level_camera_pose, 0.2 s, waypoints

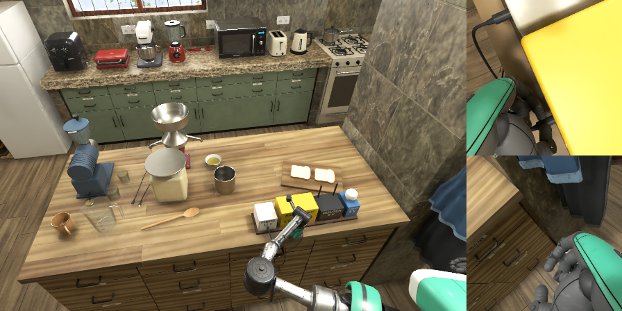R 830 1045 502, -75 62 24, 60 47 65, 10, tips 17 29 106, 17 65 108, 7 44 74, -10 40 66, -21 39 59. L 308 1131 743, 61 67 42, 69 -71 13, 0, tips 18 -36 106, 19 -56 108, 7 -45 63, -10 -43 55, -22 -42 51. Base. Camera 1170, -1 67 74, 100 1 0
R707761376425562524560547565010t500500500i500500500m500500500r500500500l500500500 L577783436561567542569429513000t500500500i500500500m500500500r500500500l500500500 B500500500

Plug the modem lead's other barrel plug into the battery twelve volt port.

L576783437561567542569429513000t504480487i504518487r500501501
